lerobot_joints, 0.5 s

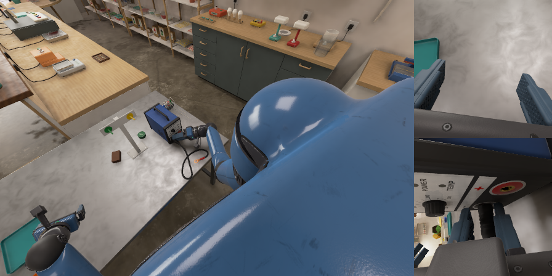R joints 37 16 64 71 -78 -26, 586 -341 861, 68 65 -34, 0 -47 -88, 30. L joints 1 -5 124 0 -71 158, 549 224 976, 74 2 -67, -24 -93 -29, 94. Torso joints 701. Base. Camera 79 -56 1618, 39 -44 -81, -75 -66 0
{"right_j1.pos": 37.3, "right_j2.pos": 16.4, "right_j3.pos": 63.9, "right_j4.pos": 71.3, "right_j5.pos": -78.3, "right_j6.pos": -26.1, "right_grip.pos": 31, "left_j1.pos": 0.9, "left_j2.pos": -4.5, "left_j3.pos": 124.1, "left_j4.pos": -0.4, "left_j5.pos": -71.4, "left_j6.pos": 157.6, "left_grip.pos": 100, "t1.pos": 701.3, "forward.pos": 0.0, "left.pos": 0.0, "turn_left.pos": 0.0}

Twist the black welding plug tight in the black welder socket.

{"right_j1.pos": 34.2, "right_j2.pos": 11.8, "right_j3.pos": 76.5, "right_j4.pos": 59.3, "right_j5.pos": -74.2, "right_j6.pos": -24.7, "right_grip.pos": 31, "left_j1.pos": 1.1, "left_j2.pos": -4.6, "left_j3.pos": 124.0, "left_j4.pos": -0.3, "left_j5.pos": -71.3, "left_j6.pos": 157.5, "left_grip.pos": 100, "t1.pos": 701.2, "forward.pos": 0.0, "left.pos": 0.0, "turn_left.pos": 0.0}
